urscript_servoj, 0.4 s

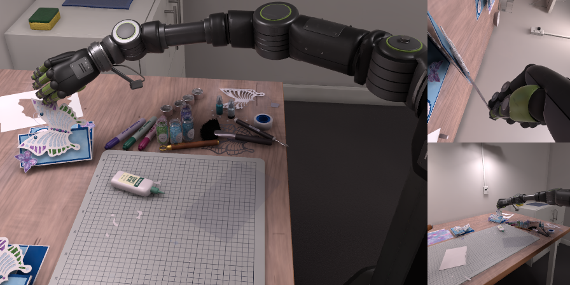R joints 89 86 80 46 -21 -27 -128, 506 -682 122, 49 -67 -55, 86 48 19, 0, tips 15 46 112, 25 54 111, 7 55 115, -11 55 111, -28 56 99. Torso joints 650. Camera 780 186 676, -50 -59 -63, -76 65 0
servoj([1.5555, 1.5012, 1.4036, 0.8028, -0.3605, -0.4738, -2.2260])
rq_move(255)
set_thumb([0.015, 0.046, 0.112])
set_index([0.025, 0.054, 0.111])
set_middle([0.007, 0.055, 0.115])
set_ring([-0.011, 0.055, 0.111])
set_little([-0.028, 0.056, 0.099])
set_torso([0.650])

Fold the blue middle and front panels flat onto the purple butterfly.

servoj([1.4505, 1.5058, 1.4142, 0.7878, -0.0252, -0.5065, -2.4088])
set_thumb([0.017, 0.055, 0.109])
set_index([0.025, 0.053, 0.110])
set_middle([0.007, 0.052, 0.114])
